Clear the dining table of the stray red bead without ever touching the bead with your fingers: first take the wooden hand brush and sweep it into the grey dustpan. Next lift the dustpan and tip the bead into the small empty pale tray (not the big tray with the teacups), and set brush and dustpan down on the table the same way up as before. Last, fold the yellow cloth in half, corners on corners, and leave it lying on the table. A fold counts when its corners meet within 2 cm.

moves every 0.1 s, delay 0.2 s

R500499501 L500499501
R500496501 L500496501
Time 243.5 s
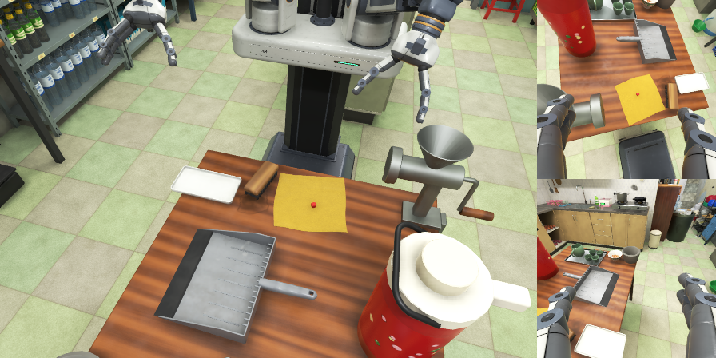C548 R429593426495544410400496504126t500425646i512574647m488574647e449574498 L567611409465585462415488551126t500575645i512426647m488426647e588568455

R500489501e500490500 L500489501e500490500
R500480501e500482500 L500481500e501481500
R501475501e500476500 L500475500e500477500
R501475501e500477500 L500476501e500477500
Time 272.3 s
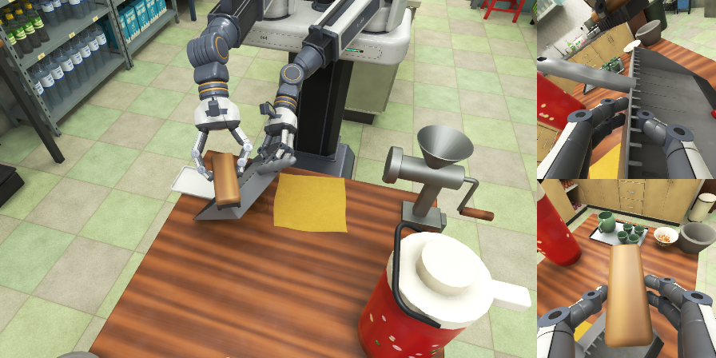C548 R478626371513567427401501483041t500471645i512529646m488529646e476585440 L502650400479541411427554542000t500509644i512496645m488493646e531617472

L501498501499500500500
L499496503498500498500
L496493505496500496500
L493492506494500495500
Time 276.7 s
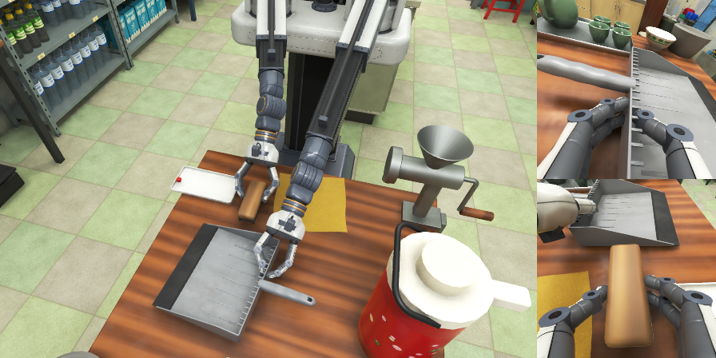C548 R491684402481567429404501527042t500471645i512530646m488529646e503632469 L499686347461550423408480534000t500508644i512496646m488493646e533645415

Rt500498500i500502500m500502500 Lt500502500i500498500m500498500
Rt500498500i500503500m500503500 Lt500502499i500496500m500497500
Rt500497500i500504500m500504500 L500498501t500503499i500496500m500497500
Rt500489500i500510500m500510500 Lt500512500i500486500m500488500
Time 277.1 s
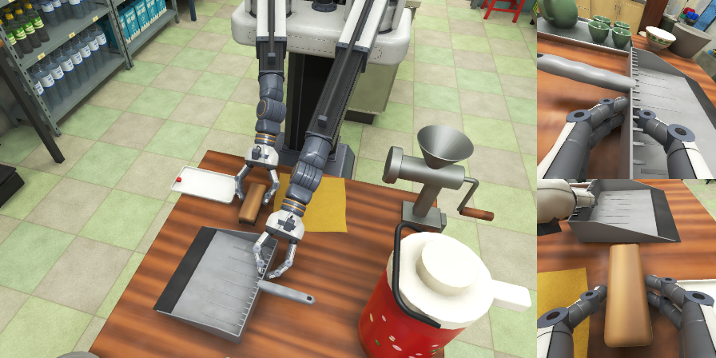C548 R491685402481567429404501527047t500468645i512532647m488532647e503633469 L499686347461550423408480534002t500511645i512494646m488490647e533645415

Rt500490500i500508500m500508500 Lt500515501i500483501m500486500
Rt500493500i500506500m500506500 Lt500511501
hold
hold
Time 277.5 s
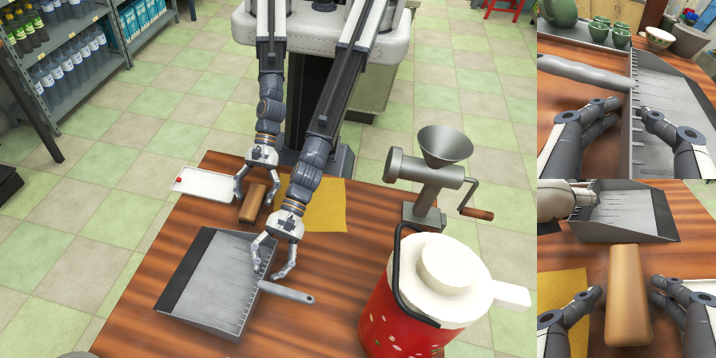C548 R491685402481567429404501527064t500458645i512540647m488540647e503633469 L499686347461550423408480534029t500524645i512479647m488478647e533645415

Li500498500
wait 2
R501483504 L502485504
R502468507t500501500 L504471508500500499500t500504500i500496500m500496500
R504464508503497503500t500506500i500496500m500496500 L509467512501502496500t500513500i500488500m500487500
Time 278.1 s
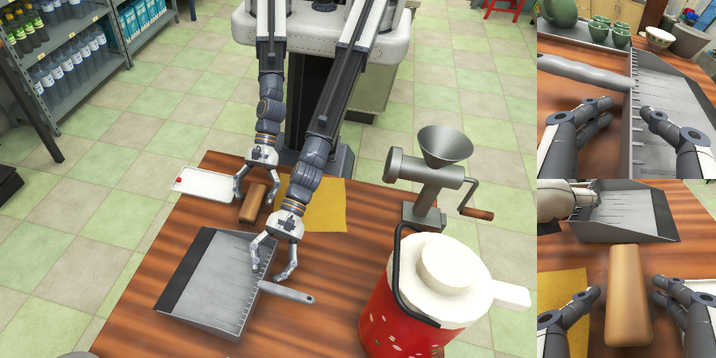C548 R491685402481567429404501527065t500458645i512540647m488540647e503631470 L499686347461550423408480534033t500526645i512475647m488475647e533643416

R506471507506494506500t500503500i500498500m500498500 L512472514501503493500t500513500i500488500
R508482504508491508500t500507500i500494500m500494500 L517480515501505490500
R508492503510488509500t500499500i500499500m500499500 L519488516502507488500
R508498502510487510500 L520493516503509487500m500498500
